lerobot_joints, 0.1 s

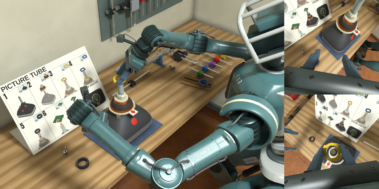R joints 93 -13 -59 65 -126 92 38, 535 170 1045, 51 29 -81, 51 -86 1, 47. L joints 79 64 -56 76 -69 91 -56, 524 360 972, 21 -57 -79, -94 -33 -1, 62. Torso joints 275. Base. Camera -1 1006 1759, 36 -69 -63, -89 -46 -1
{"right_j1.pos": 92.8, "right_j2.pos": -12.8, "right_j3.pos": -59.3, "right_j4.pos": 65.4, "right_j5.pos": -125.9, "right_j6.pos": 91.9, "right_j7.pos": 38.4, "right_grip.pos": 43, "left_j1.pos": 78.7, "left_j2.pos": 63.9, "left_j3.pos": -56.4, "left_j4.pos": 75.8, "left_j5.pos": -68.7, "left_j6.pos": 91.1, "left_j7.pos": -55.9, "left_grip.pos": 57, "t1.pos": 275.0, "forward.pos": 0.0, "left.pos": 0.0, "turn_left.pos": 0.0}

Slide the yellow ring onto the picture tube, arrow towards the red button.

{"right_j1.pos": 87.8, "right_j2.pos": -11.2, "right_j3.pos": -60.9, "right_j4.pos": 69.6, "right_j5.pos": -128.5, "right_j6.pos": 90.5, "right_j7.pos": 39.5, "right_grip.pos": 34, "left_j1.pos": 79.0, "left_j2.pos": 63.9, "left_j3.pos": -56.3, "left_j4.pos": 75.7, "left_j5.pos": -68.7, "left_j6.pos": 91.4, "left_j7.pos": -55.7, "left_grip.pos": 57, "t1.pos": 272.9, "forward.pos": -0.1, "left.pos": -0.2, "turn_left.pos": 0.0}
